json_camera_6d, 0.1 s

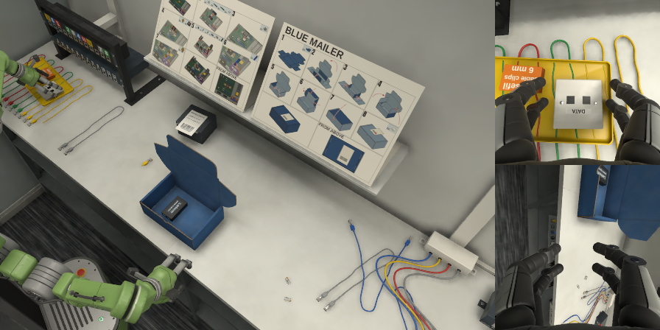R -193 307 1200, 29 0 96, 35 -93 -11, 48, tips 18 -32 147, 18 32 147, -18 32 146, -18 -32 147. L -854 -347 1849, 39 19 90, 70 58 -42, 97, tips 18 57 146, 18 -56 147, -18 -56 147, -18 56 146. Base. Camera 2168, 0 -59 -81
{"right": {"position": [-0.193, 0.307, 1.200], "rotation": [-0.890, -0.371, 0.267, 0.354, -0.929, -0.111], "gripper": 0.048, "thumb": [0.018, -0.032, 0.147], "index": [0.018, 0.032, 0.147], "middle": [-0.018, 0.032, 0.146], "ring": [-0.018, -0.032, 0.147]}, "left": {"position": [-0.854, -0.347, 1.849], "rotation": [0.597, -0.797, -0.094, 0.702, 0.576, -0.420], "gripper": 0.097, "thumb": [0.018, 0.057, 0.146], "index": [0.018, -0.056, 0.147], "middle": [-0.018, -0.056, 0.147], "ring": [-0.018, 0.056, 0.146]}, "base": [0.000, 0.000, 0.000]}

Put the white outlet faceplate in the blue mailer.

{"right": {"position": [-0.193, 0.307, 1.200], "rotation": [-0.890, -0.371, 0.266, 0.354, -0.928, -0.113], "gripper": 0.048, "thumb": [0.019, -0.032, 0.147], "index": [0.018, 0.031, 0.147], "middle": [-0.018, 0.032, 0.146], "ring": [-0.018, -0.031, 0.147]}, "left": {"position": [-0.860, -0.351, 1.853], "rotation": [0.597, -0.797, -0.094, 0.701, 0.575, -0.421], "gripper": 0.097, "thumb": [0.018, 0.057, 0.146], "index": [0.018, -0.057, 0.147], "middle": [-0.018, -0.057, 0.147], "ring": [-0.018, 0.057, 0.146]}, "base": [0.000, 0.000, 0.000]}
